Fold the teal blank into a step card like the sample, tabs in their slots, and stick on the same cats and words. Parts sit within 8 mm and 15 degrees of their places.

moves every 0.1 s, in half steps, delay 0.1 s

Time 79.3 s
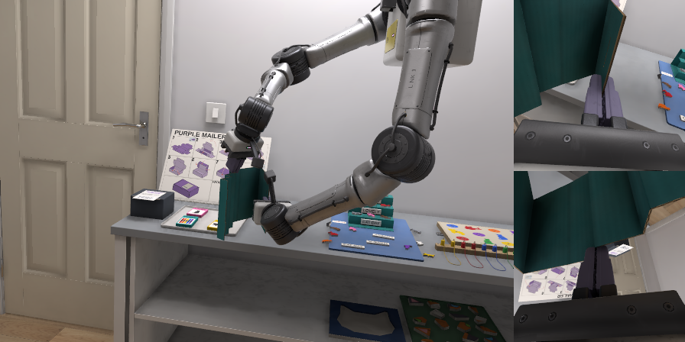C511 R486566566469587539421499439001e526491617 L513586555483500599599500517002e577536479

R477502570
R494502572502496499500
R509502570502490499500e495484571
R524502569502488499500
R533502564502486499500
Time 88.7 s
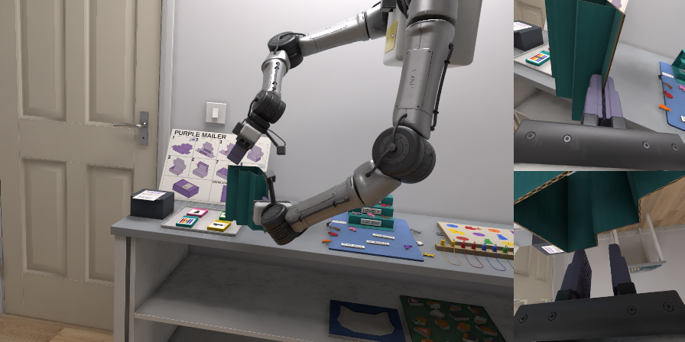C511 R488562577450587501494497400025e523479645 L513586555482500598598500518001e578536478

hold
R499506498502506499500
R497514499501512497500
R499520498
R500522500500504500475
hold
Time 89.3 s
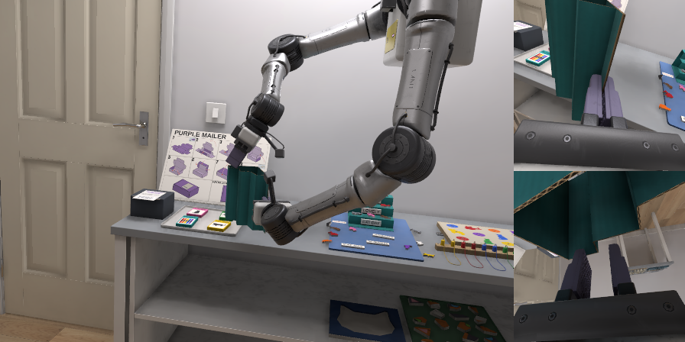C511 R487566577451587504488498401025e523481643 L513586555482500598598500518001e578536478

R500504500
hold
hold
hold
hold
hold
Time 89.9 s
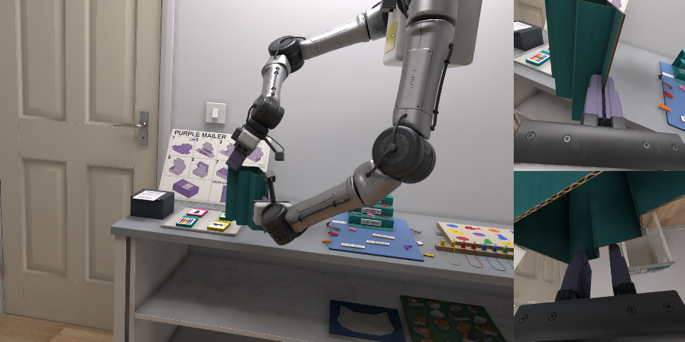C511 R487567577451587504488498401024e523482643 L513586554482500598598500518001e578536478

hold
hold
hold
hold
hold
